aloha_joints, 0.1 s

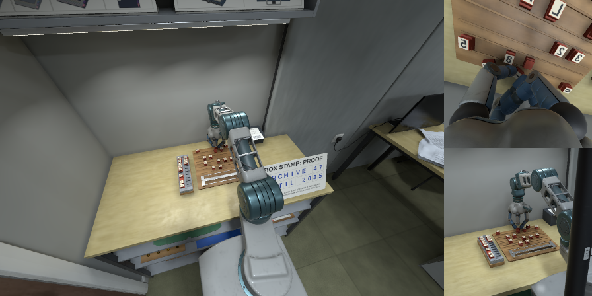R joints 10 -13 59 57 0 63 -61, 740 0 35, 0 0 -100, 43 90 0, 14, tips 0 -16 158, -23 0 97, 0 16 159, 15 0 128. Torso joints 578. Base. Camera 19 143 752, 68 -17 -71, -24 -97 0
[0.172, -0.226, 1.035, 0.999, -0.003, 1.105, -1.070, 0.08, 0.000, -0.016, 0.158, -0.023, 0.000, 0.097, 0.000, 0.016, 0.159, 0.015, 0.000, 0.128, 0.578, 0.000, 0.000, 0.000]

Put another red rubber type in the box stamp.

[0.172, -0.225, 1.037, 0.998, -0.002, 1.105, -1.070, 0.00, 0.000, -0.010, 0.155, -0.023, 0.000, 0.098, 0.000, 0.009, 0.155, 0.018, 0.000, 0.125, 0.578, 0.000, 0.000, 0.000]
